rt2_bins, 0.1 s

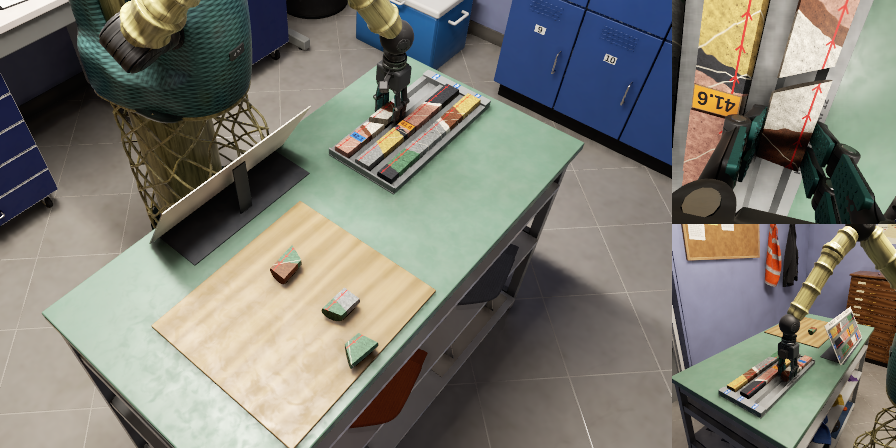R 599 163 51, 0 0 -100, -99 14 0, 47. Base. Camera 1223 -1081 1210, -35 54 -77, 84 54 0

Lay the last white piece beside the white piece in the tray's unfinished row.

0 127 126 127 128 128 128 165 128 128 128
